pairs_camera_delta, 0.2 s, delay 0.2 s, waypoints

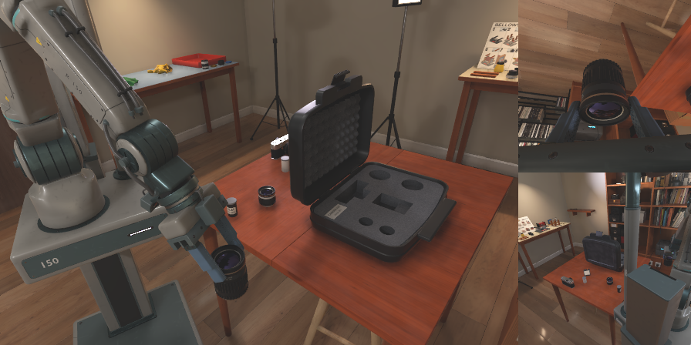R -54 147 538, 51 82 26, 38 -48 79, 59. Base. Camera 1342, -7 -87 -49

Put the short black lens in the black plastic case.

position x=+0 y=-1 z=+0 rotation rx=+0.0 ry=+0.5 rz=+0.2 grip=-10 | base forward=+103 left=+13 turn_left=+14.5
